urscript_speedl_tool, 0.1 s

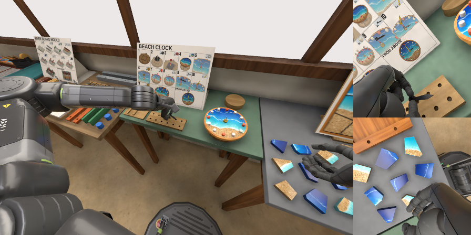R 384 353 147, -6 61 79, 4 79 -61, 20, tips 15 30 125, 21 65 125, 4 65 125, -13 65 121, -27 67 109. L -60 425 385, 2 100 4, -42 5 -91, 2, tips 17 -34 106, 19 -58 108, 7 -44 67, -10 -41 59, -22 -40 54. Base. Camera 1253, -5 75 66, 100 6 0

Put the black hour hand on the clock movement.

speedl(in_tool([0.008, 0.002, 0.005, 0.00, 0.00, 0.00]), a=5) # right
rq_move(200) # right
set_thumb([0.000, 0.000, 0.000]) # right
set_index([0.000, 0.000, 0.000]) # right
set_middle([0.000, 0.000, 0.000]) # right
set_ring([0.000, 0.000, 0.000]) # right
set_little([0.000, 0.000, 0.000]) # right
speedl(in_tool([0.211, -0.046, -0.059, -0.03, -0.01, -0.21]), a=5) # left
rq_move(255) # left
set_thumb([0.000, 0.000, 0.000]) # left
set_index([0.000, 0.000, 0.000]) # left
set_middle([0.000, 0.000, 0.000]) # left
set_ring([0.000, 0.000, 0.000]) # left
set_little([0.000, 0.000, 0.000]) # left
set_base([0.000, 0.000, 0.00])
